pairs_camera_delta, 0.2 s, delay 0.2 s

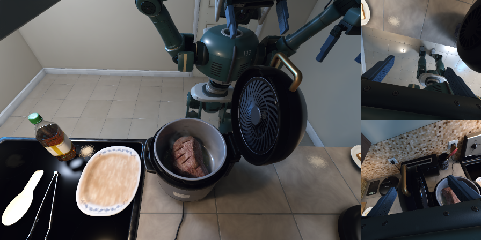R 186 -214 410, 10 99 -11, -100 10 0, 110. L 472 -184 507, -3 65 76, -100 -2 -2, 110. Camera 1684, 3 -65 -76

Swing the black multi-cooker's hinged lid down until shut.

R: position x=+59 y=-10 z=-5 rotation rx=-4.6 ry=+0.3 rz=+0.2 | L: position x=+0 y=+0 z=+0
